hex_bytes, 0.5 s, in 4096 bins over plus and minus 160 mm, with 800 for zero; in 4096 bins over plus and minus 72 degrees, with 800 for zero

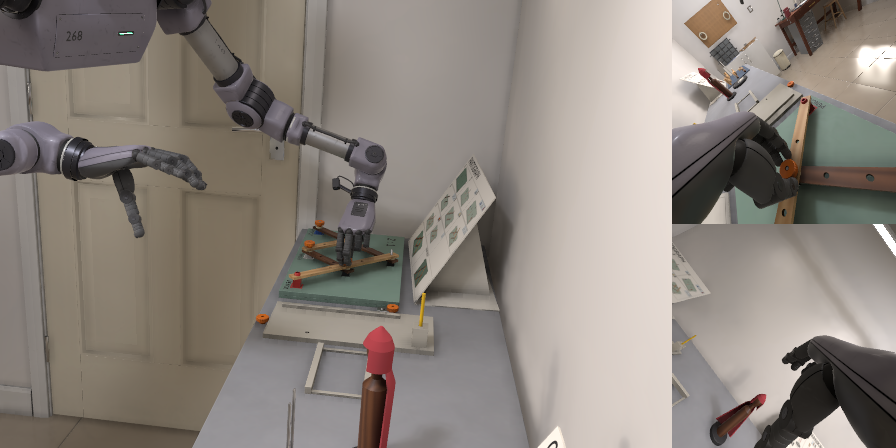R -235 344 1087, 66 71 -26, 75 -64 14, 96, tips 15 -12 123, 26 105 124, 5 106 125, -16 106 122, -40 102 103. L 64 627 1662, 0 100 2, 28 -2 96, 25, tips 15 -27 124, 22 -68 125, 5 -66 125, -12 -43 55, -28 -40 51. Base. Camera 690, 2 31 95, 100 -6 0

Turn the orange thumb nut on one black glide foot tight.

8008008008008008000008008008008008008008008008008008008008008008008127F58057F580223DB6E8008188008018008008007EC80D80081486E80B81C85A800800800
